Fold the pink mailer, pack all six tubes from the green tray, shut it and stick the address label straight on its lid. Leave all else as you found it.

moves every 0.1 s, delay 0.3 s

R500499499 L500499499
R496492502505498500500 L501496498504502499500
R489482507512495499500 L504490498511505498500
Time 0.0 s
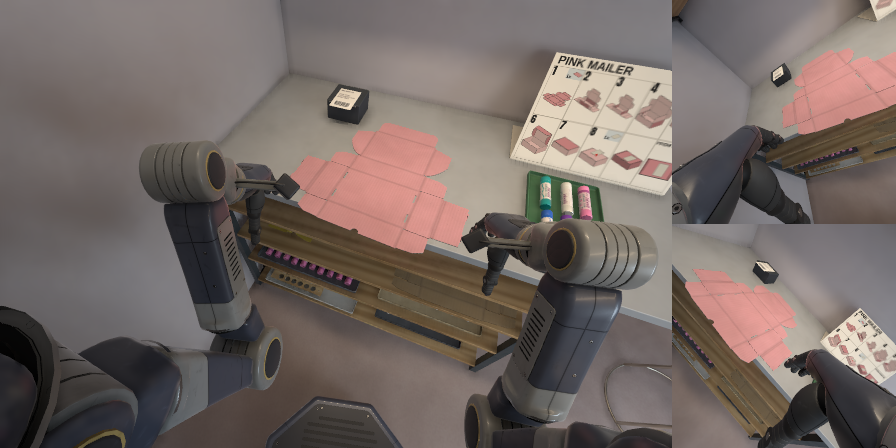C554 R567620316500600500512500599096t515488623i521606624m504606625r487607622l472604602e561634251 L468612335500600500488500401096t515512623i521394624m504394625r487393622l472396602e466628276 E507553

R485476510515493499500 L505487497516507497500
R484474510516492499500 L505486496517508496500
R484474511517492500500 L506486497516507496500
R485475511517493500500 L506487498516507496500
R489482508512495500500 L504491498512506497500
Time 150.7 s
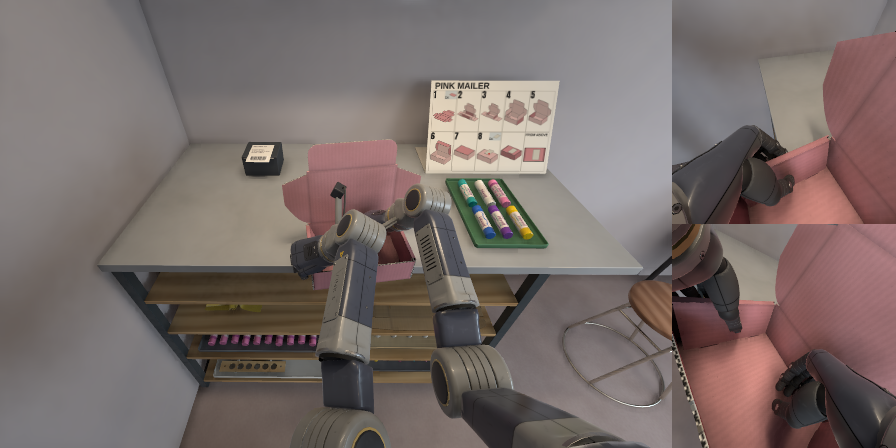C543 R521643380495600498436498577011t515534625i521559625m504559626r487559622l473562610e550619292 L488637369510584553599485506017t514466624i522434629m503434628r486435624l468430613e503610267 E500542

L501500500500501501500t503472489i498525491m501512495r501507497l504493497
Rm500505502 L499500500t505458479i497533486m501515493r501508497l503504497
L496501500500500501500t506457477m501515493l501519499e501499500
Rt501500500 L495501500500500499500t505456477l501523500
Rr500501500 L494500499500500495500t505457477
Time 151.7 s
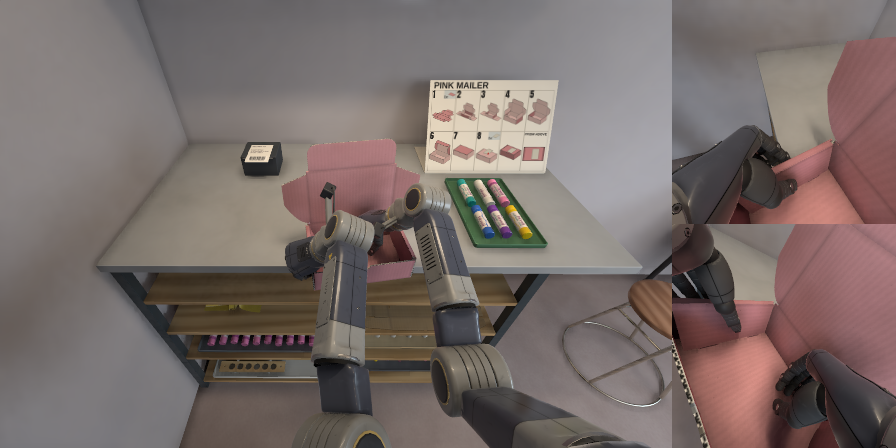C543 R520643380495600497436499577010t514535624i521559625m504560625r487561621l473562610e550619292 L486638368517583554597477504014t515472625i522443627m504442626r487443622l472447611e503610266 E500542

Rm500503503
Rr500499500
hold
Rt501499501m499503503 Lt505454476i497527487m500509496
Rt501499501 Lt504459480i497524489m500507497r500503499
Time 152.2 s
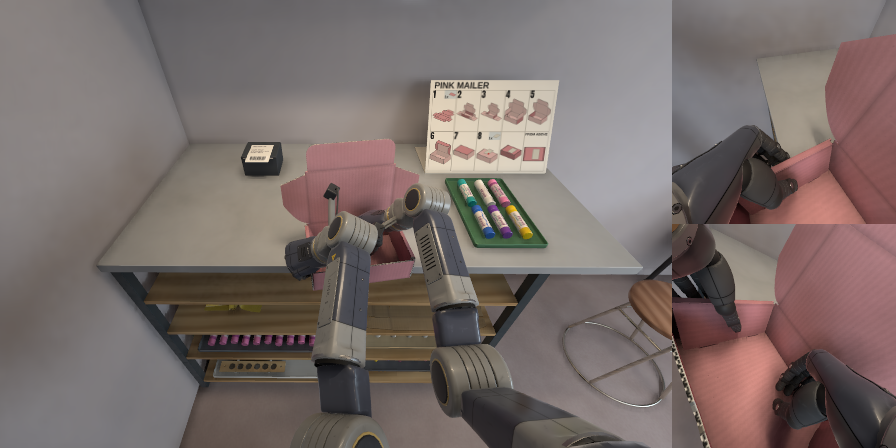C543 R520643380494600497436498576011t515534624i521559625m504560625r488560621l473562610e549619292 L485638368512584553599484504014t515472625i522443627m504443626r487444622l472448610e502610266 E500542

L496500500t502466486i498520492m500505498r500501500l502502499
L498501500t501474491i498515494m501502499
L499501500500499501500t500480494i497512496m501501500
L500501500t499483495i497511496r500501500l501501499
L501502501t499485496i499510497m500501500
L502502501t500487497
Lt500488497i499509497
Rt502498500 Lt500489498l501501500
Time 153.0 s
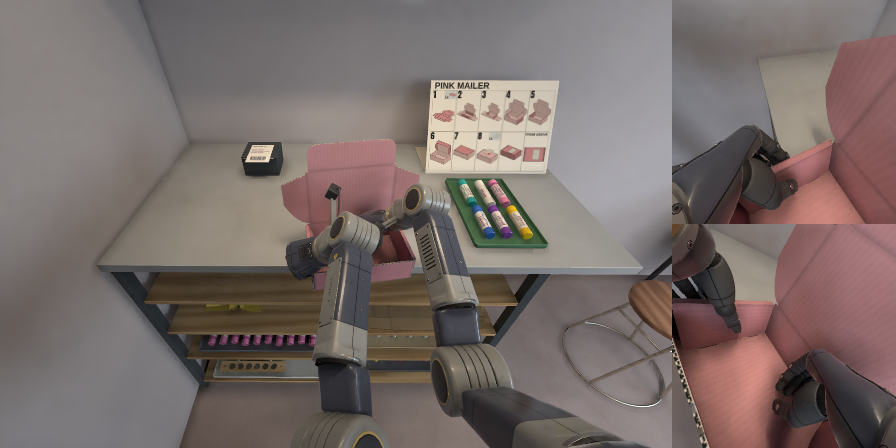C543 R520643380494600497436498576010t515534625i521559625m504560625r488560621l473562610e550619292 L486638368511584553599484505016t515473625i521442627m504442626r487443622l472447609e502610266 E500542

Lt500490498
Li499508498
L501502500t501482495i499511497m500502499
L500501500500500499500t503467487i498518493m500506497r500502499l501502499
L499501500500500497500t505455477i497526488m500510495r501504498
Rt501500500r500501500 L497500500501500494500t505453475i497528487r501505498l501503499
L496500499501500493500m501510496
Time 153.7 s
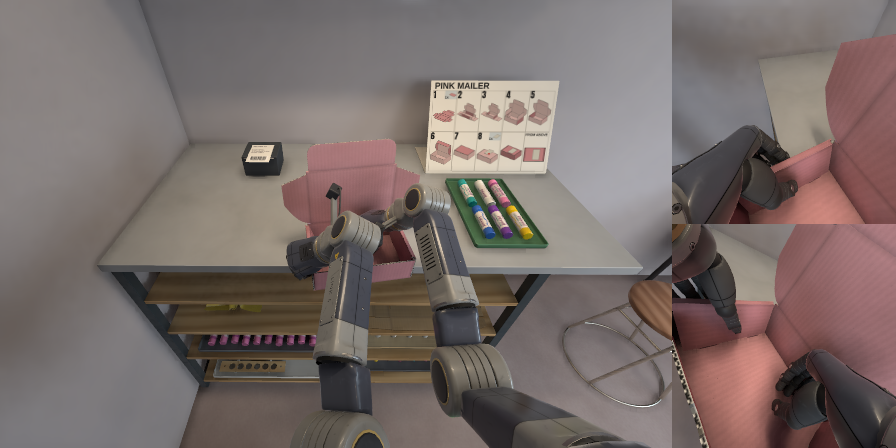C543 R520643380494600498436498576011t516533624i521559625m504559625r488560621l473562610e550619292 L486638368510584553599485505016t515473625i522442628m504442627r487443623l472446610e503610267 E500542

L496499499501500494500r501504499
L496499500500500498500
L497499500499500506500t506454475i497525488
Rr500501501 L498499499499500510500
Rt500500501 L497499499
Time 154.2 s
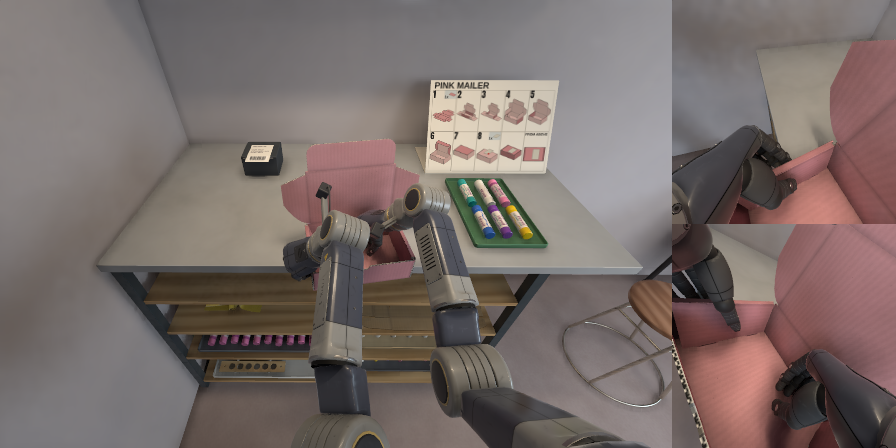C543 R520643380494600498435498576011t516533624i521559625m504559625r488560621l473562610e550619292 L485638368518582554597475505012t515470624i522444627m504443626r487444622l472447609e503610266 E500542

Li497527488m500509497r500504499
hold
Rt499500500m500504502r500499499
hold
hold
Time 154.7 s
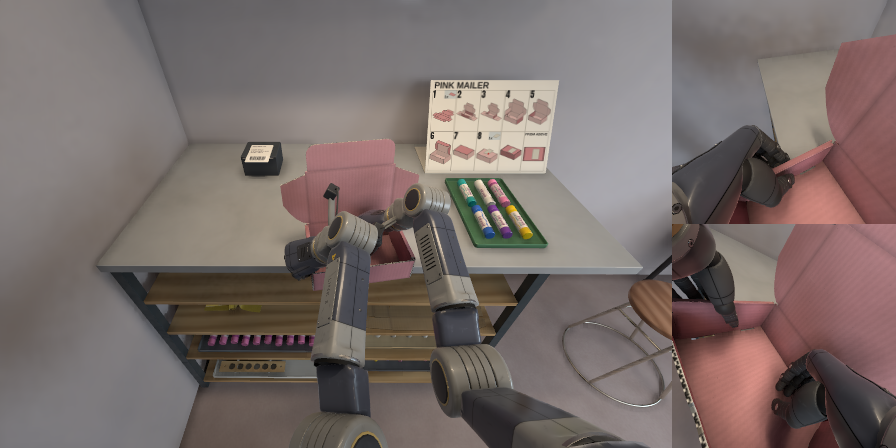C543 R520643380494600497435498576010t516534625i521559625m504559625r488561622l473562610e550619292 L485638368511584553599484505004t515464622i521445627m504445626r488445622l473449609e502611266 E500542

Rt498499500
L497499500500500500500t504461479i496525489m501507497l500501500
L496499499500499500500t503468485i497520492m501504498r500502499
L496499498t501475490i498516494m501502499r500501500
Rt497499500 L496499498500499500500t500480493i498511496m501500500r499500500l501501500
Lt500483495i499509497
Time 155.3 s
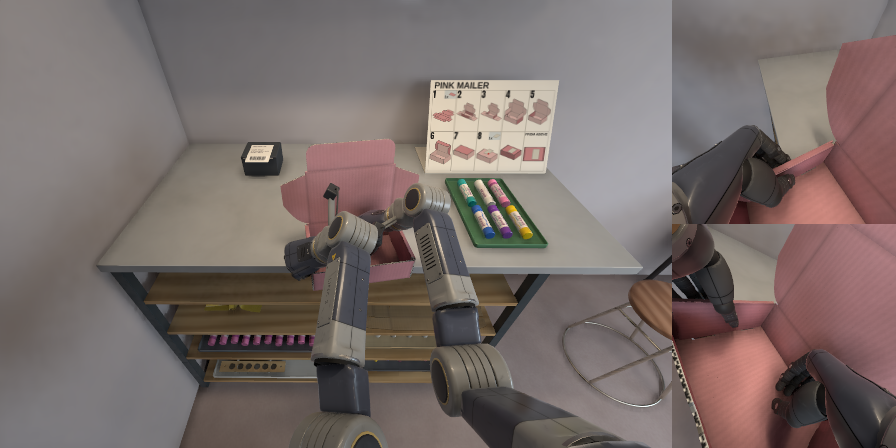C543 R520643380494600497436499576010t516535625i521559625m504560625r488560621l473562610e550619292 L485638368510584553599485505004t515465623i522446627m503446626r488446622l473449609e502611266 E500542

Rm499503503 Lt499485495i498507497m500499500r500503499l500499500
Lt499487496l499500500
Rt496499500 Lt499488496i499505498m500503498r501502499l499499500
R502510497 Lt499489497i499504499r501502499
R503500495500498498500r500501501 Lt499489497
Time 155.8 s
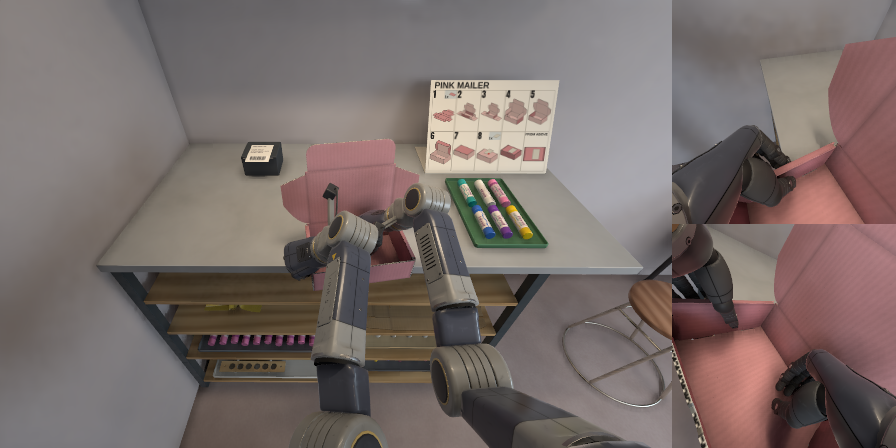C543 R520643380494600497436499577010t516534624i521559625m504560625r488560621l473562610e550619292 L484638368510584553599484507006t515468624i522448626m504445626r487447622l474450609e502611266 E500542

R505489494501495497500 Lr500501500
R505478494503493499500t501500500m500502501 Lt500489497i500503499m500502499r500499500
R503470495504493502500t502500500m501498498
R501474496504493508500m501497498r500499499 Lt500490498
R498480498504493514500m500497498
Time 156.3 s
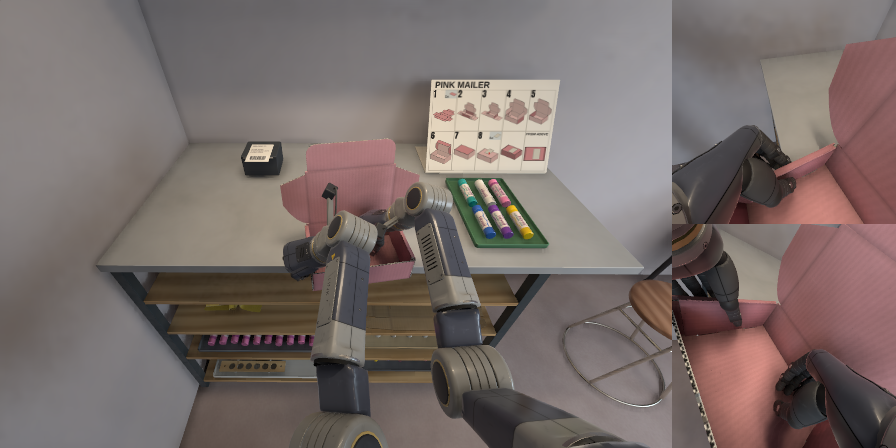C543 R521641378497600498433500574013t512534624i521559625m503563628r488560622l473562610e550619291 L484637367510584553599484507006t514469624i521448626m504447625r488448621l473449609e502611266 E500542

R498484500504493516500t501500500 Lm500502499
R498485500504493517500
R497484500504493517500 Lt501491497
R497485500504493517500
R497485499504493517500
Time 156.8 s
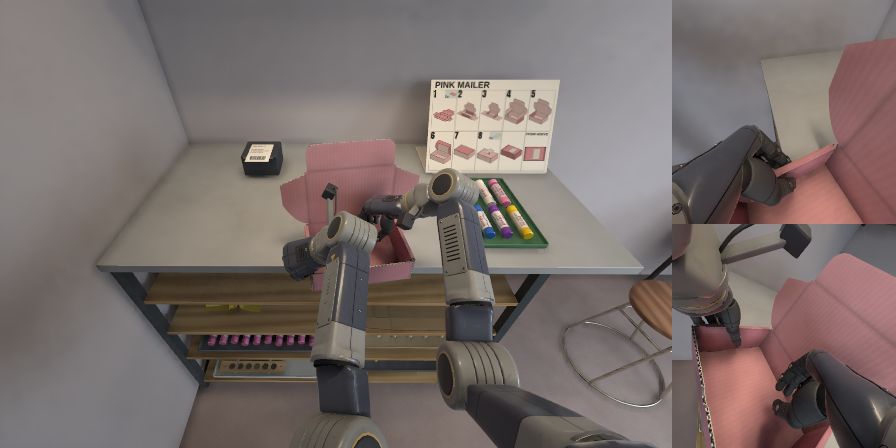C543 R521628377479598504425481564011t514534624i521559625m504560626r488560621l473562610e552618292 L484637367510584553599485507006t514468625i522448626m504447625r488447621l473449609e502611265 E500542

R497486499504493516500
R497491499503496510500
R498496499
hold
hold
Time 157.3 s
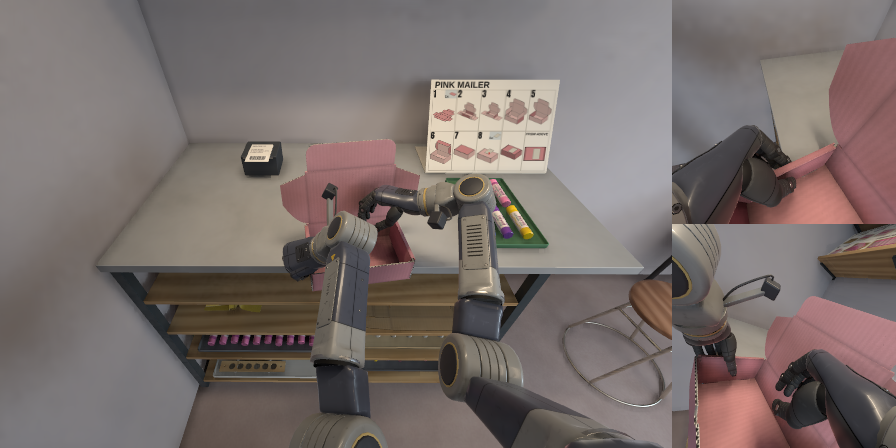C543 R519620378448585506428453551011t515534624i521559625m504560625r488560621l473562610e553616294 L484637367510584553599485507006t515468624i522448626m504447625r488447621l473449609e502611265 E500542

R499500499
hold
R499500499
R498500499
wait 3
Rt503501500i500504501
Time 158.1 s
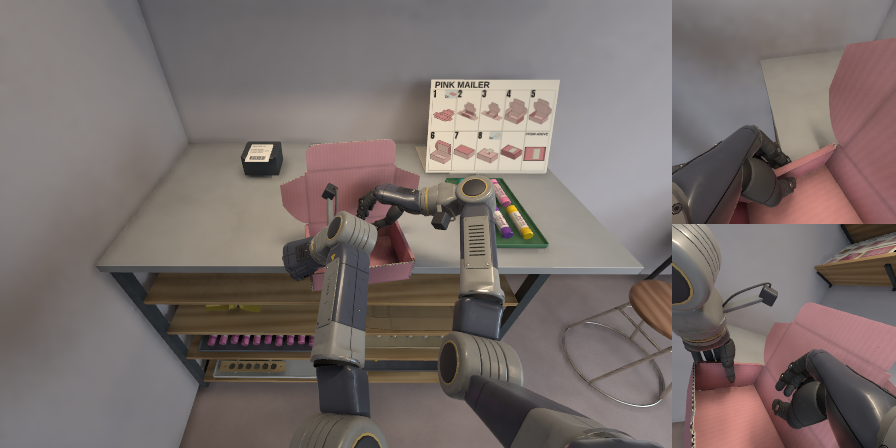C543 R518619378446584507429450550011t515534624i521559625m504560625r488560621l473562610e553616294 L484637367509584553599485507006t515468624i522448626m504447625r488447621l473449609e502611265 E500542

Rt525512497i501522502m500512504r499505502l499500500
Rt544528486i503552494m500543505r498526504l496510500
Rt546544470i505569479m500572492r496555497l491529497
Rt524552458i504556475m501571480r496568483l486548485
Rt500545461i502533477m501552472r498553478l491545480
Rt489529474i501513488m501525480r499528482l496530480
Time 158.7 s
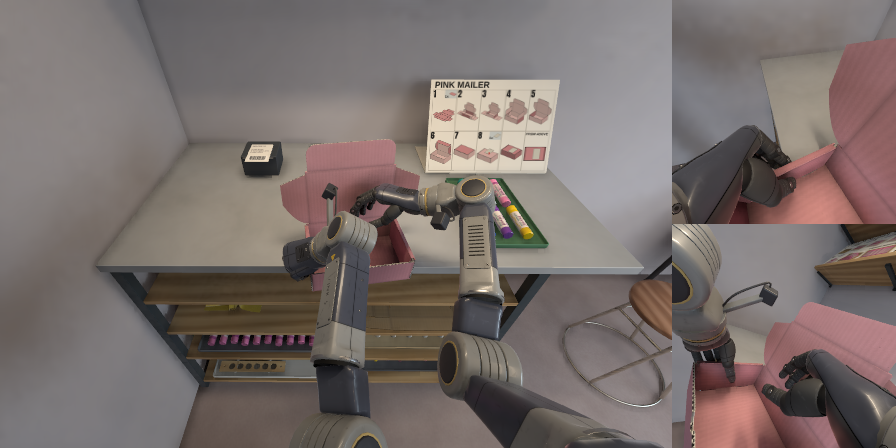C543 R518619378446584507429450550026t549550618i523595625m503587632r486575625l470568610e553616294 L484637367509584553599485507006t515468624i522448626m504447625r488447621l473449609e502611265 E500542

Rt494511490i499500500m500506494r500509493l500507495
Rt498496504i495482516m500481513r499500500l500501499
Rt496479513i491449528m499433521r501464516l501486509
Rt484465514i492421522m501402490r505418503l510446509 Lt499491498m500502499
Rt471455504i496428509m502417455r507409463l515425484
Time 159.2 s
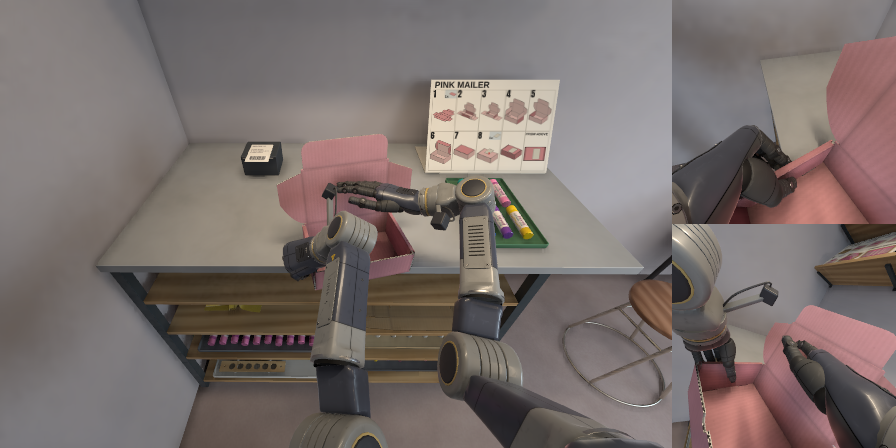C543 R518619378446584507429450550027t559602574i526639602m504650605r484638604l460617591e553616294 L484637367509584553599485507006t515469624i522448626m504448624r488447621l473449609e502611265 E500542

Rt470462496m504458451r505442449l514440461
Rt479477495i500484497r502481463l510474463
Rt490490495i500498500m500499493
Rt496497497i500498499m500500498r500499494l501500494
R492500499503498501500t498498498l500501496
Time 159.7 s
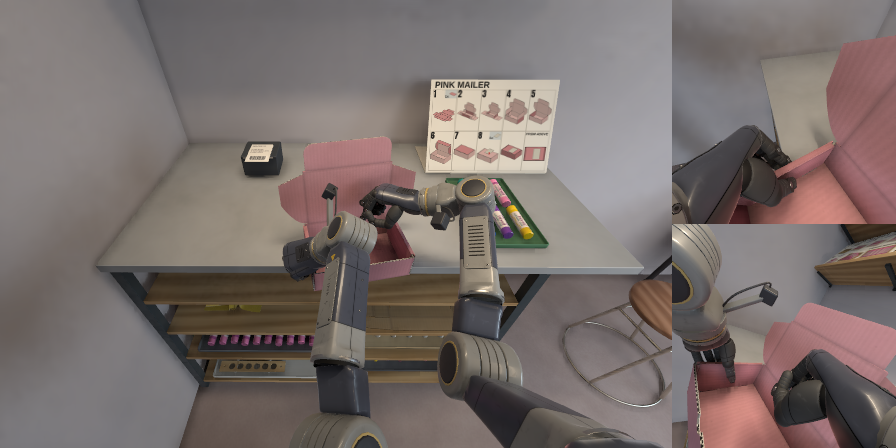C543 R518619378446584507429450550000t529552585i517552626m506544578r490541575l476539572e553616294 L484638367509584553599485507006t515469625i522448626m504448624r488447621l473449609e502611265 E500542

R477501500509494503500t498498498i500497499
R466502500513491504500
R462501501514491505500
R463501501513492505500i500498500
R464503499511493504500i500499500
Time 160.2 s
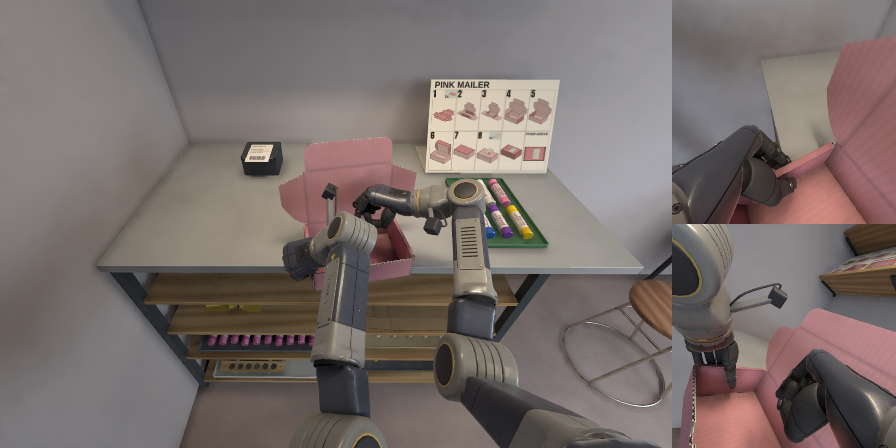C543 R511620378443581511428444541000t522545581i517549625m506543574r490540566l478539560e551617293 L484637367509584553599485507006t515469625i522448626m504448624r488447621l473449609e502611265 E500542

R467504496507496502500
R471504494503498501500
R476505494
R482507495
R489509496
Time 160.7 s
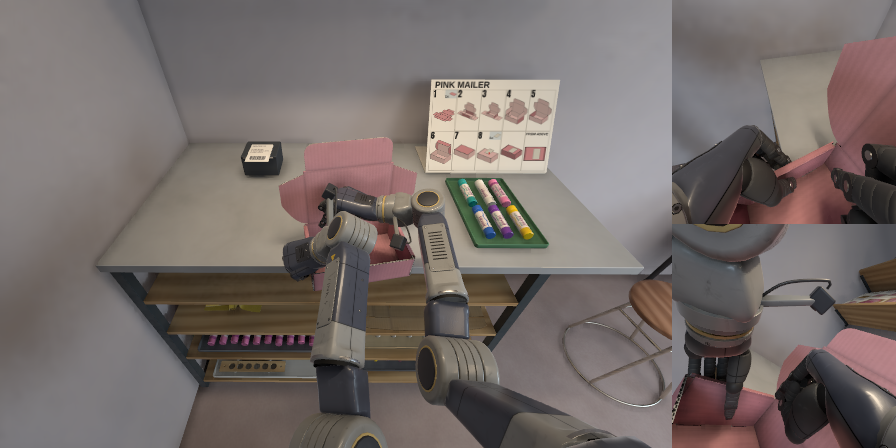C543 R492621378436575518428434520000t521545580i517547624m506543574r490540566l478539560e544616293 L484638367509584553599485507006t515469625i522448626m504448624r488447621l473449609e502611265 E500542

R496509498
R499509499
R500509499
R501508499
R501509499
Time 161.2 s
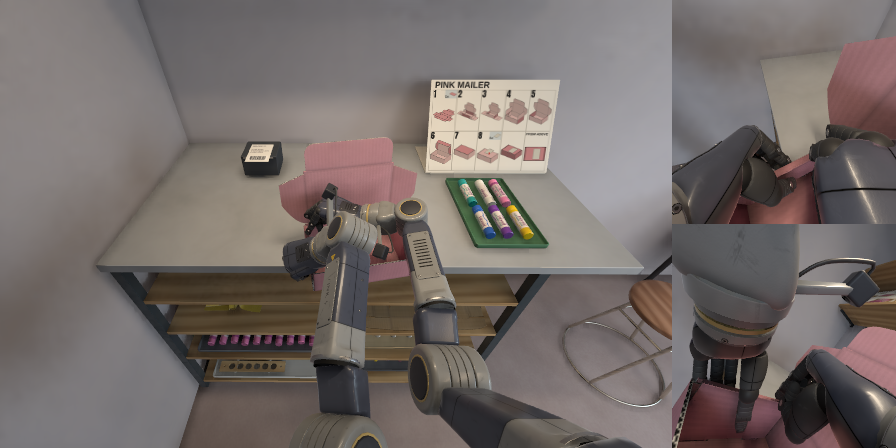C543 R485626377436574517428433520000t521545580i517548624m506543574r490540566l478539560e541618291 L484637367510584553599485507006t515469625i522448626m504448624r488447621l473449609e502611265 E500542

R500511499
R500510499
Ri501495499
hold
L500499499
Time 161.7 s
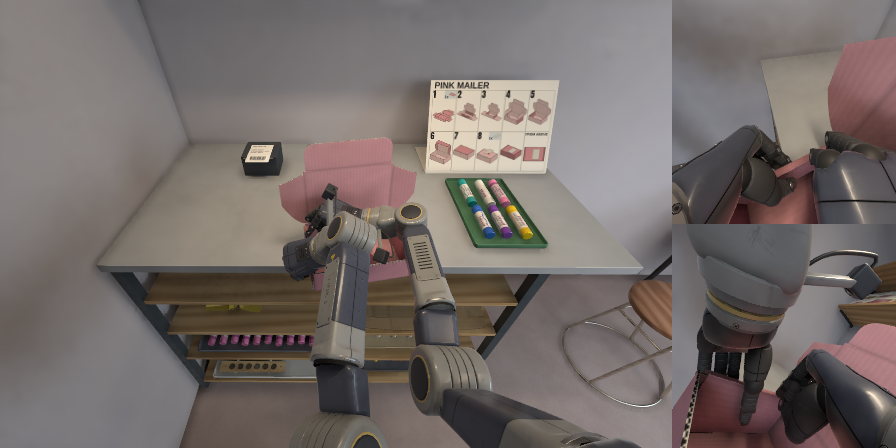C543 R486628377435574518429432519000t521545580i517552626m506543574r490540566l478539560e542618291 L484638368509584553599485507006t515469625i522448626m504448624r488447621l473449609e502611266 E500542

R499510500i501492498
R499512500i501491497
R500515499
R501518499
R500519500
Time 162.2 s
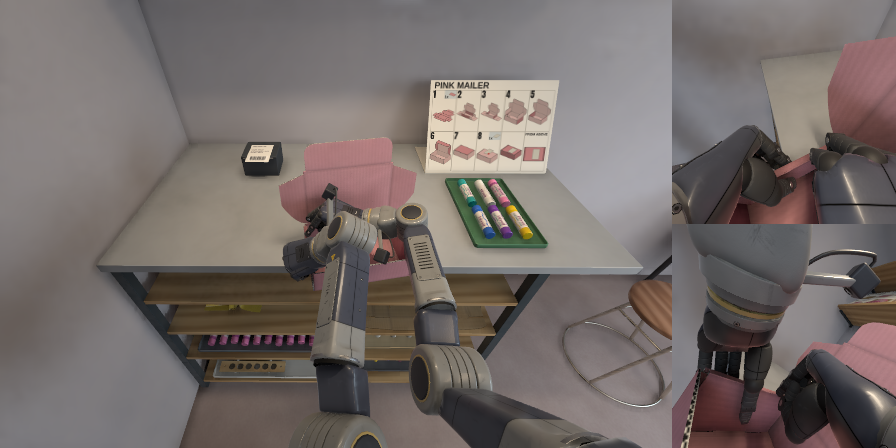C543 R486628378434573518429432519000t521545580i517552626m506543574r490540566l478539560e542618291 L484638368509584553599485507006t515469625i522448626m504448624r488447621l473449609e502611266 E500542

R497519499i502489496
Ri502488496
R500518500i502487496
Ri502487495
R498518500i502486495
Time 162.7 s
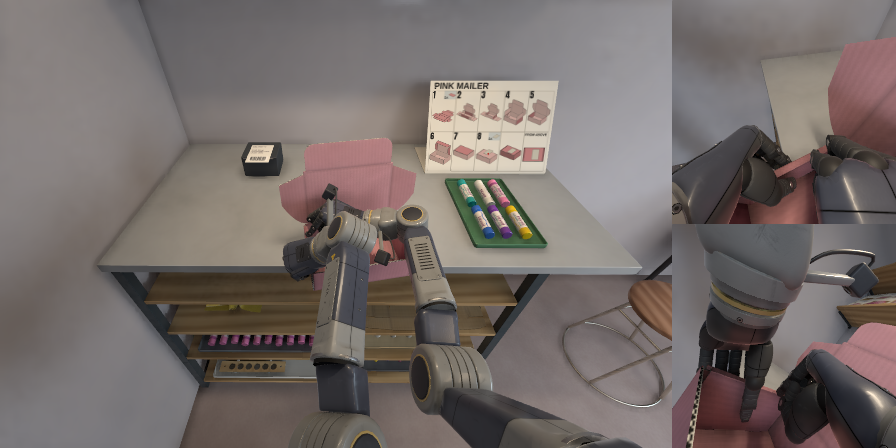C543 R486628378434572519430431519000t521545580i517552626m506543574r490540566l478539560e542618292 L484638368509584553599485507006t515469625i522447626m504448624r488447621l473449609e502611267 E500542

R496517499
R496517499i503482494
Ri503481493
Ri503483494
Ri503483494
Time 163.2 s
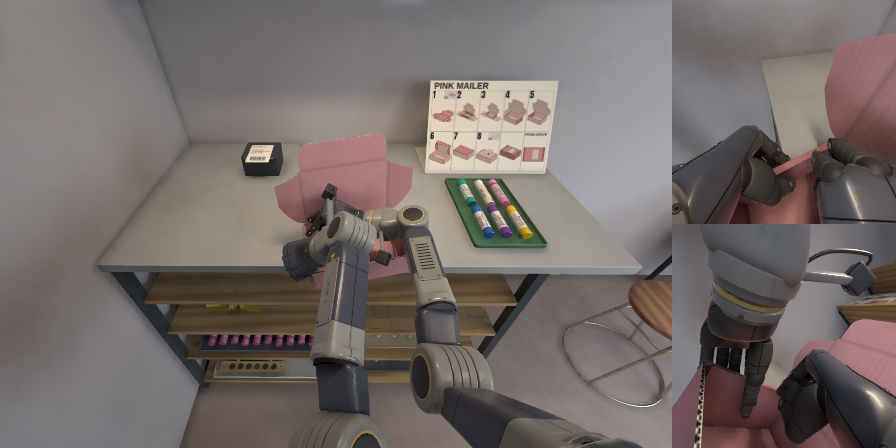C543 R487629378434572519430431519000t521545580i516555626m506543574r490540566l478539560e542618292 L483638368509584553599485507006t515468625i522447627m504447624r488447621l473449609e502611267 E500542

R497513498i503483493 L501499500500499500500t500486495i499505498
R497505498i503482493 L502499499500497500500t501478492i499508497m501504498r500501500
R497497497i503481492 L502498498500497500500t502476491i498509497m501505498
R497490496i502481492 Lt502477491r500502499
R507486497498501497500
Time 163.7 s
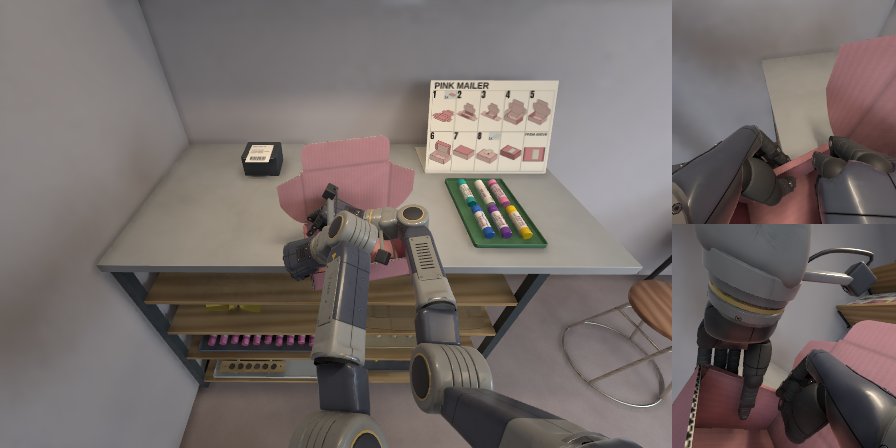C543 R487628378434573519430431519000t521545580i518551626m506543574r490540566l478539560e542618292 L484638368508584553599485508005t514467624i522447626m504447625r488447621l473449609e502611267 E500542

R526484499494504497500i501494497 Lt502479492m500505497
R542487500489506496500t500501500i500501500
R549490502487506495500i499503501
R550492501487507495500i499503501
R549493496489510496500i499507503
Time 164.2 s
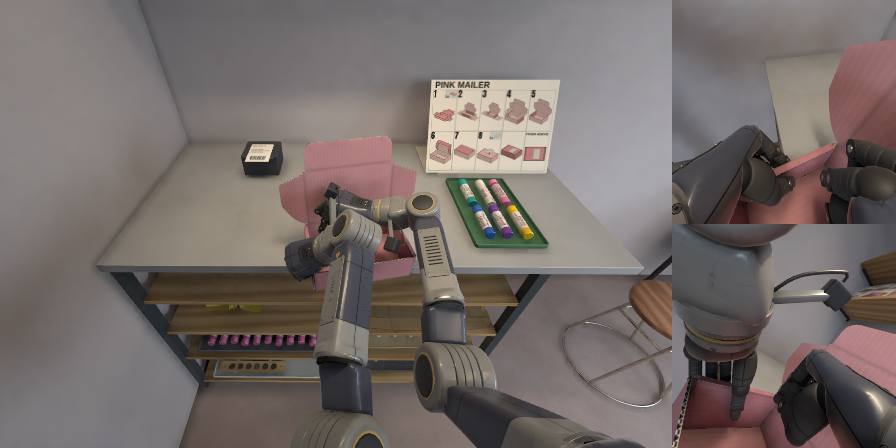C543 R494622377438577515428437527000t521543581i518541622m506543574r490540566l478539560e544618291 L485637367507584553598485510005t514467624i521447626m504447624r487447621l473449609e503610266 E500542

R543494488494512496500i499504502
R531496479501515497500i499503501
R522498473505517498500 Lt502478492i500508498
R518498471506517498500
R518498472507516498500
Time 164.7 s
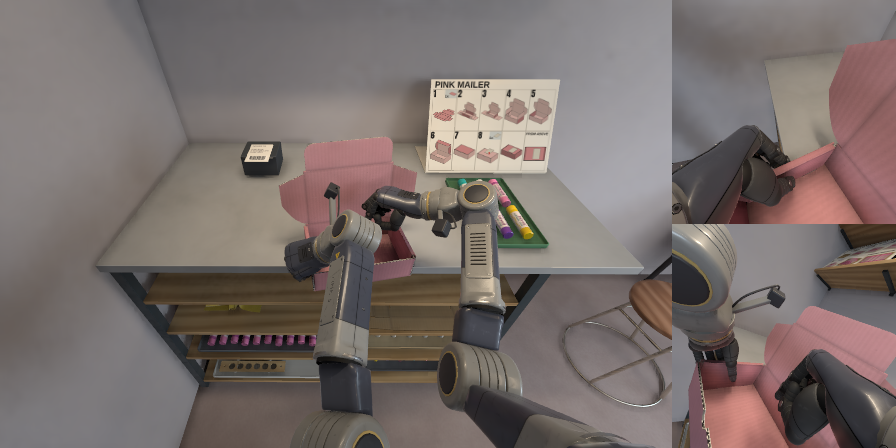C543 R520619375447584512431449551000t521544580i517547624m506543574r490540566l478539560e552619291 L484637367507585553598485510005t514467624i521447626m504447624r487447621l473449609e502610266 E500542

R519499472507516498500
R519499472506517498500
R518499472506517498500
R516503474506515498500
R513514480505513498500
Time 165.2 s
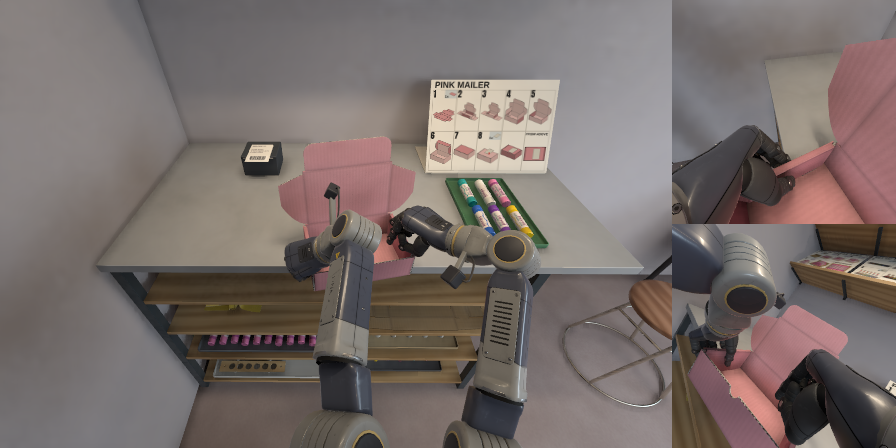C543 R532618361458582539449444565000t521544580i517547624m506543574r490540566l478539560e552634268 L484637367507585553598485510005t514466624i522446627m504447624r487447621l473449609e502610266 E500542

R509525488504509499500
R503533497502504500500
R499534503
R498528507
R497518509
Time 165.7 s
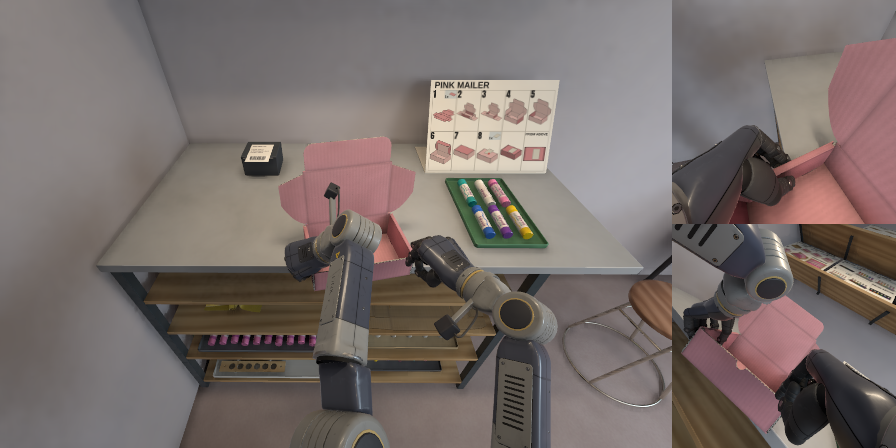C543 R540626352472579555463438570000t521544580i517547624m506543574r490540566l478539560e552640243 L484637367507585553598485510005t514466624i522446627m504447624r487447621l473449609e502610266 E500542

R496509510
R496503509
hold
hold
Lt501478491m500506497r501503499
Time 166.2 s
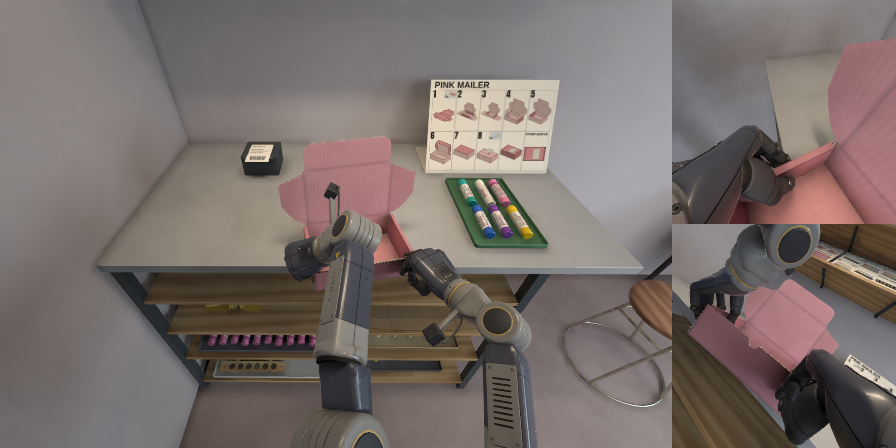C543 R539637356471579554464438570000t521544580i517547624m506543574r490540566l478539560e552640240 L484637367507585553598485510005t514466624i522446627m504447624r487447621l473449609e502610266 E500542

hold
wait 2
R500499499 L498499498e503497500
hold
hold
L499499499500499499500
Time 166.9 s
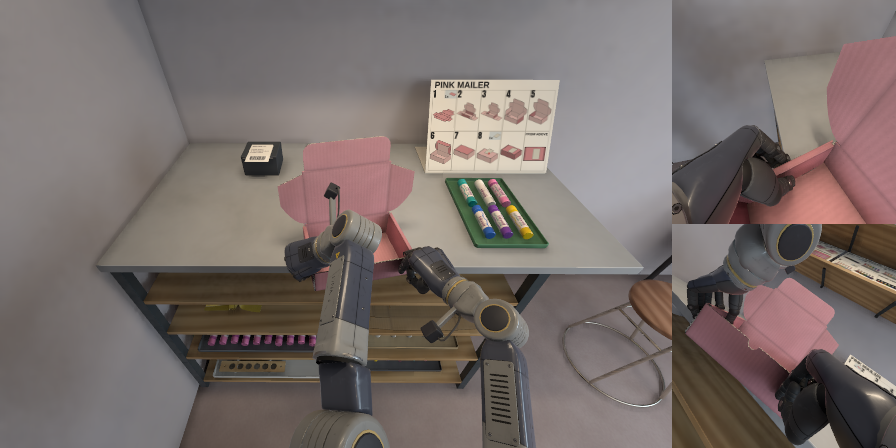C543 R539637357471579555464438570000t521544580i517547624m506543574r490540566l478539560e552640241 L484637367507585553598485510005t514466624i522446627m504447624r488447621l473449609e502610266 E500542

hold
R499499500
R499499504500501500500 L499500504500501500500
R499499508500503499500 L499499510501503500500
R498499511500504499500 L500499517501504499500
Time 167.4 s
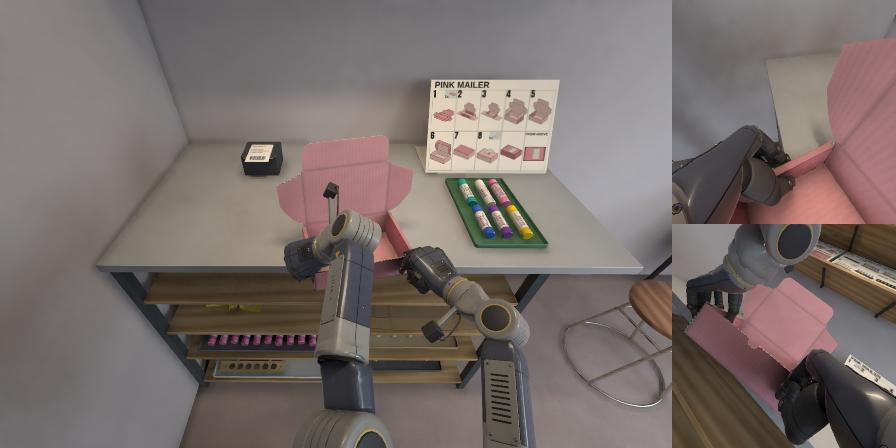C543 R539637357471579555464438570000t521544580i517547624m506543574r490540566l478539560e552640242 L484637367507585553598485511005t514466624i522446627m504447624r488447621l473449609e503609266 E500542

R498499514500505500500 L501499523500505499500
R498500517500506500500 L501499528500506500500
R497499518501507500500 L501499531500507500500
R497499518501507500500 L501499531500507499500
R498499517500506500500 L501498529501507499500
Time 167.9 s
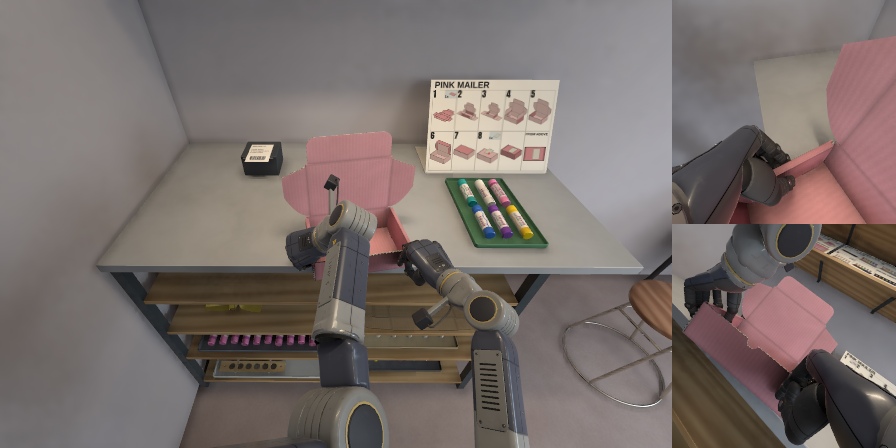C543 R539637364476579556468439572000t521544580i517547624m506543574r490540566l478539560e552640245 L485637376510585552599485505005t514466624i522446627m504447624r488448621l473449609e502607272 E500542

R498499515500505500500 L501499525501506499500
R498499512500505500500 L501499520501505499500
R499499508500504499500 L501498514
R499499505 L501499509500502499500
R499499502501501500500 L500498505
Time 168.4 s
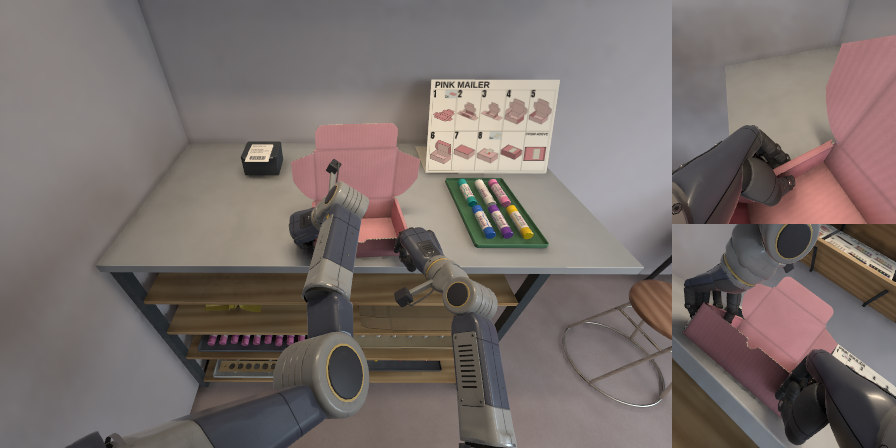C543 R538637373482579559477439575000t521544580i517547624m506543574r490540566l478539560e551639251 L486637392517585551599485493005t514466624i522446627m504447624r488447621l473449609e497600285 E500542

R499499500
hold
hold
R500490491499499500500 L500499498500499500500t501482494i499508498m501505498
R502479484498499499500 L501499498t500493498i500503499m500502499r500501499
R509466487493501498500 L500498498501499500500t500501500i500499500m500499500r500499500l500499500
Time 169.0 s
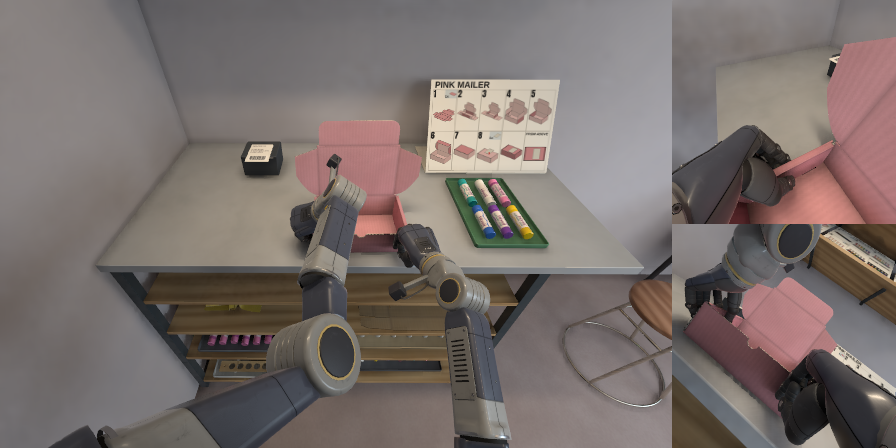C543 R538637376484579560479438576000t521544580i517547624m506543574r490540566l478539560e550639253 L486637396518585550598485490005t514466624i522446627m504447624r488447621l473449609e494597289 E500542

R516455494488504497500 Lt500502500i500496501m500498500r500498500l500498500
R520450499487505497500 Lt500502499i500495500m500496500r500496500l500496500
R519454499487505497500e492478554 Lt500502499i500494500m500495500r500495500l500495500
R512471498492504498500 Lt501509500i500484499m500488501r500488500l499487500
R503489498497501499500 Lm500489501r500487501
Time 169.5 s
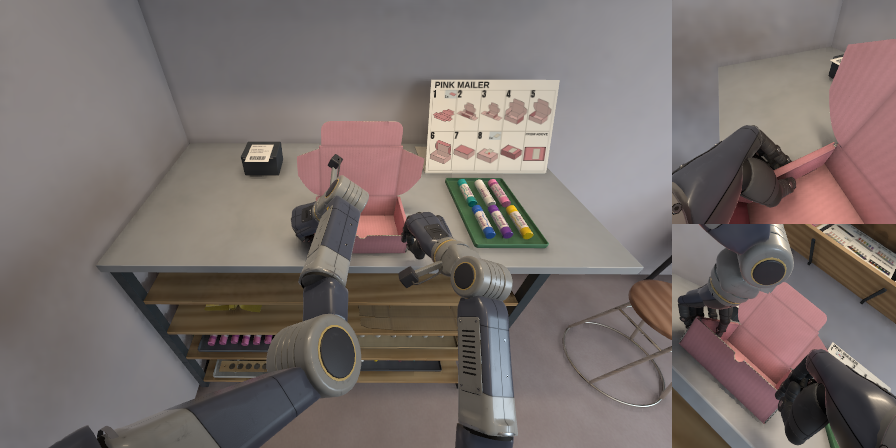C543 R542623371487585552479447582000t521544580i517547624m506543574r490540566l478539560e549637260 L486637396517584551599485492008t514469624i522446627m504446624r488447621l473448609e494597289 E500542

L500499498t501505501i500488499
Lt500499500i499497498l501492500
Lt500498500m500499500
hold
R498500499 Ll500499500
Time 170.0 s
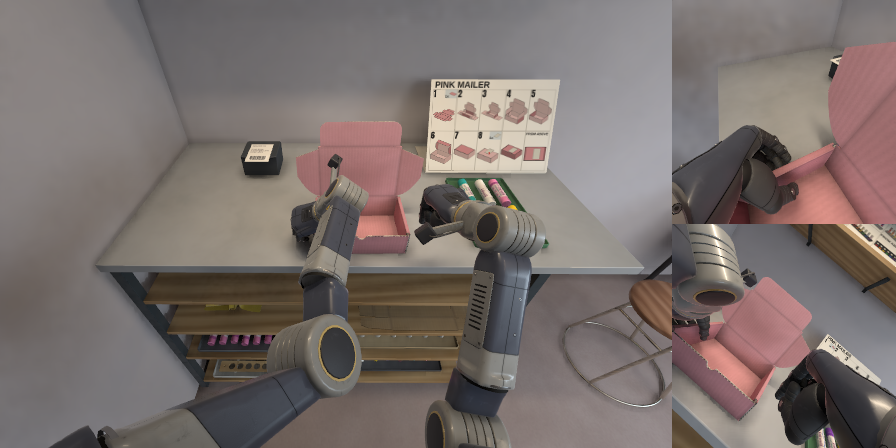C543 R548611370492591541482458589000t521544580i517547624m506543574r490540566l478539560e547631275 L487637396517584551598485492031t515477624i522430626m504433625r488432622l472435609e494597289 E500542

hold
hold
R499499499
hold
hold
